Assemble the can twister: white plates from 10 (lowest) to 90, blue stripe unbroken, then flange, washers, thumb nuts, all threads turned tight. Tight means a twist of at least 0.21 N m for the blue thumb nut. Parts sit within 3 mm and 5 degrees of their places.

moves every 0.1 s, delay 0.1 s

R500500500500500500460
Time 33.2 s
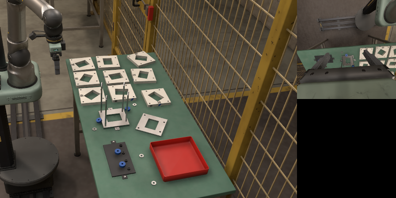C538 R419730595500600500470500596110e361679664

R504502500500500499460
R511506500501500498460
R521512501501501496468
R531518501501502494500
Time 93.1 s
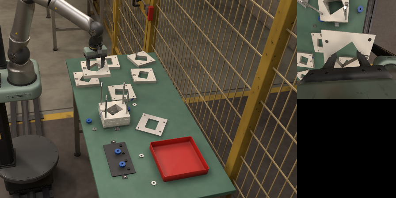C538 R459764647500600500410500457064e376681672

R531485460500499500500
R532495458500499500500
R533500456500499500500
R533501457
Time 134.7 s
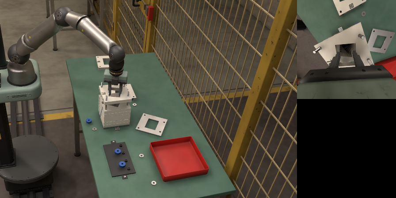C538 R485781613500600500600500495040e417706670

R500516500
R500510500
R500507500
hold
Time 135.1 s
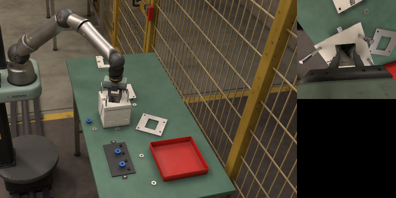C538 R485788613500600500600500495040e418708670

hold
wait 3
R500501500500500500490
R500500500500500500490
R500500500500500500490
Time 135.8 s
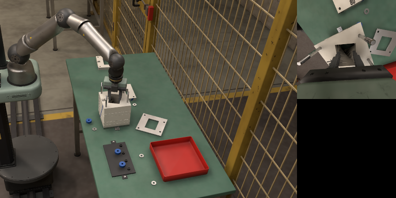C538 R485788613500600500600500495030e418708670

R500500500500500500491
hold
hold
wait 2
R500497500
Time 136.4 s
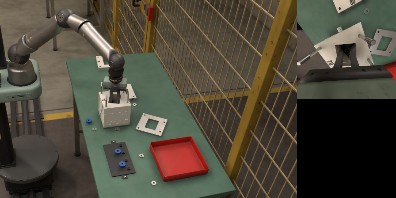C538 R485788613500600500600500495021e418708670

R500490500
R500484500
R500484500500499500500
R500484500500496500500
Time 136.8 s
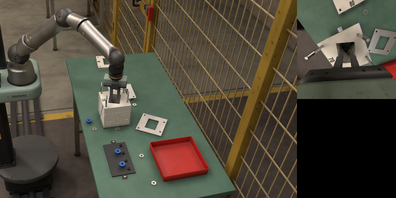C538 R485782613500600500600500496021e417706670

R500481500500492500500e498497501
R500478501500488500500
R501474505500483500500
R501471509500479500500
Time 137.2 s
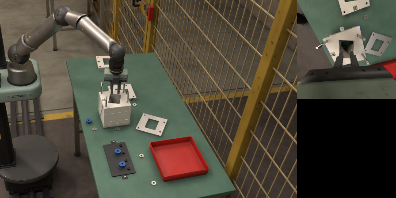C538 R485773614500600500599500515021e415704670

R502473517500475500500
R504480526500473501500
R506490536500473500500
R506502542500473500500
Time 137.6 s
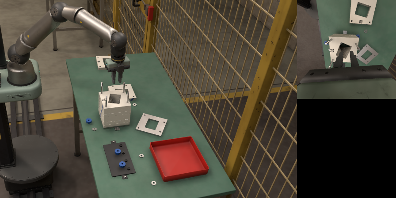C538 R487764625500600500585500552021e410700673

R505513542500473500500
R506522539500473500500
R505528537500472500500
R505532536500472500500
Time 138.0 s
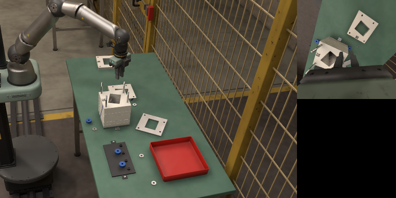C538 R489773643500600500556500583021e408697679

R505534535500473500500
R505534534500474500500
R505533532500474500500
R504532531500475500500
